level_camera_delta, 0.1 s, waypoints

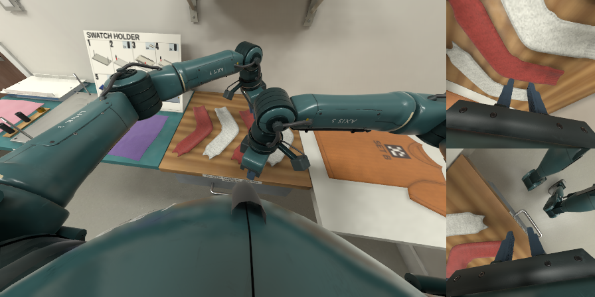R 87 369 213, 0 100 1, -51 1 -86, 28. L 120 361 463, 25 96 8, -27 -1 96, 28. Base. Camera 1282, 0 78 62, 100 0 0

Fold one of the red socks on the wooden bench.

R500500500500500500500 L500501500 B567530491
